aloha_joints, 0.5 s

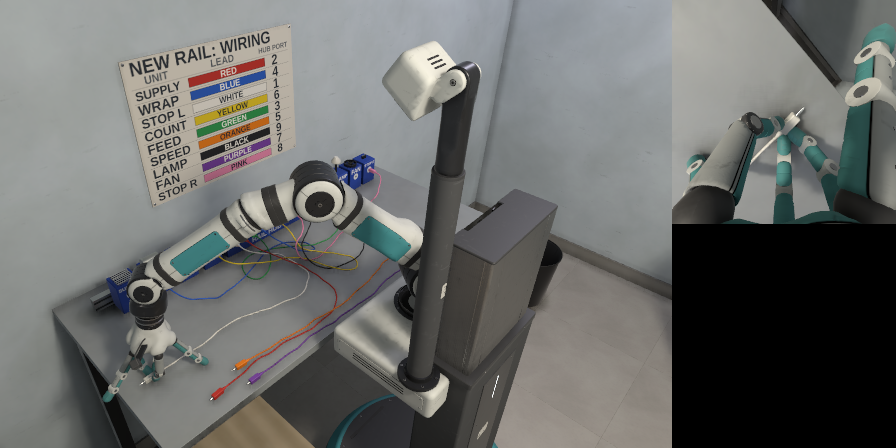R joints -54 41 82 7 50 61, 424 547 16, 0 16 -99, 98 -18 -3, 10, tips 0 -13 147, 110 -36 132, 7 10 147, -8 11 146, -110 -36 132. Torso joints 543. Base. Camera -408 812 969, 57 -60 -57, -72 -69 1
[-0.947, 0.714, 1.429, 0.120, 0.869, 1.056, 0.06, 0.000, -0.013, 0.147, 0.110, -0.036, 0.132, 0.007, 0.010, 0.147, -0.008, 0.011, 0.146, -0.110, -0.036, 0.132, 0.543, 0.000, 0.000, 0.000]

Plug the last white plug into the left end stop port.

[-0.946, 0.669, 1.415, 0.118, 0.928, 1.063, 0.00, 0.000, -0.005, 0.143, 0.100, -0.032, 0.140, 0.003, 0.004, 0.143, -0.003, 0.006, 0.142, -0.100, -0.032, 0.139, 0.543, 0.000, 0.000, 0.000]
